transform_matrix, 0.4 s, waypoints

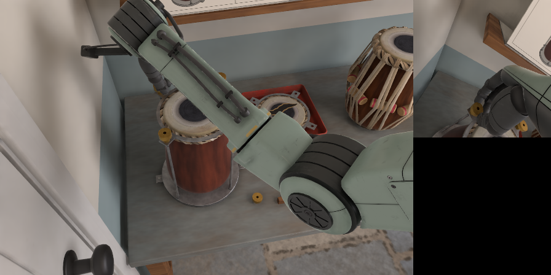R 575 459 289, 1 0 -100, 100 -6 1, 8, tips 12 42 146, 31 74 150, 7 65 146, -13 52 67. Base. Camera 32 329 795, 61 4 -79, 2 -100 -3
matrix: 0.059 0.998 0.006 0.575 0.998 -0.059 -0.003 0.459 -0.003 0.006 -1.000 0.289; gripper: 0.008; thumb: 0.012 0.042 0.146; index: 0.031 0.074 0.150; middle: 0.007 0.065 0.146; ring: -0.013 0.052 0.067
base: 0.000 0.000 0.000

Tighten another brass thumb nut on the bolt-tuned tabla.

matrix: 0.054 0.999 0.000 0.574 0.999 -0.054 -0.003 0.465 -0.003 0.000 -1.000 0.290; gripper: 0.012; thumb: 0.012 0.041 0.146; index: 0.031 0.076 0.150; middle: 0.007 0.067 0.147
